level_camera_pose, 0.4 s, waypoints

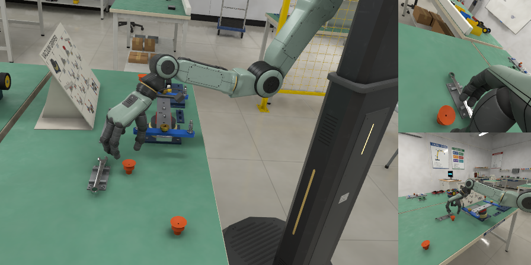R -149 559 872, -3 100 -4, -74 -5 -67, 54, tips 19 20 149, 31 93 150, 8 93 149, -14 49 80. Base. Camera 1432, 6 48 87, 99 -11 0
R463640468497600496426495433054t500500500i500500500m500500500r500500500 B500500500

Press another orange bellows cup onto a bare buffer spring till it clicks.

R464641467497600497426496433054r500500499
